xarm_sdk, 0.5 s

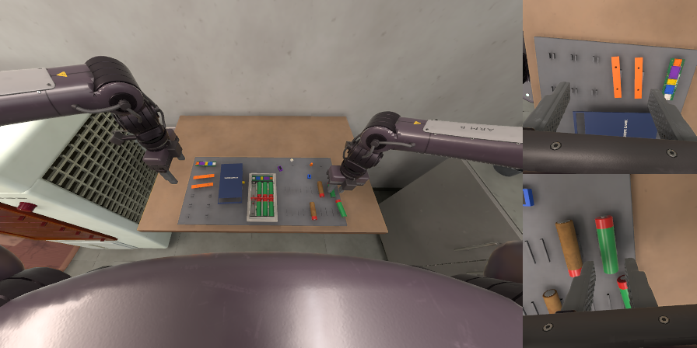R 413 -273 50, 0 0 -100, -5 -100 0, 30. L 433 269 158, 0 0 -100, 100 -2 0, 80. Base. Head 0 58. Camera 125 0 622, 53 0 -85, 0 -100 0
right.set_servo_cartesian([413.3, -273.3, 50.2, -179.9, 0.1, -3.0])
right.set_gripper_position(231)
left.set_servo_cartesian([433.0, 268.6, 158.4, -179.9, 0.1, 89.0])
left.set_gripper_position(619)
base.move(0.0, 0.0, 0.0)
head.move(-0.1, 58.0)

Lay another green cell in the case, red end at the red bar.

right.set_servo_cartesian([413.3, -273.3, 35.6, -179.9, 0.2, -0.5])
left.set_servo_cartesian([433.0, 268.7, 158.4, -179.9, 0.2, 89.0])
base.move(0.0, 0.1, 0.0)
